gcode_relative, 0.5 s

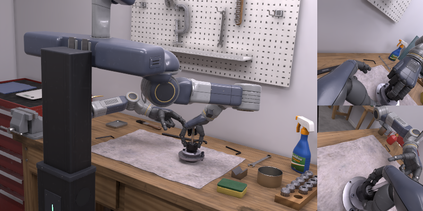R 483 -101 75, 1 -1 -100, -28 96 -1, 41, tips 13 19 124, 24 75 125, 6 74 125, -10 40 61, -21 39 55. L 524 20 118, -27 -84 -47, -95 30 0, 93, tips 15 7 124, 24 -101 125, 7 -101 125, -10 -40 66, -22 -39 59. Base. Camera -932 -956 677, 78 57 -26, 60 -80 4

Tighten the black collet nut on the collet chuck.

T1 G91 G1 X-0.3 Y0.6 Z-0.2 A0.3 B0.3 C-33.9 S48.7
T1 M100 (thumb) -6.8 -38.8 10.9
T1 M100 (index) 3.0 23.7 5.0
T1 M100 (middle) 0.9 23.6 6.4
T1 M100 (ring) 0.2 0.3 1.3
T2 G91 G1 X-0.2 Y-0.3 Z0.1
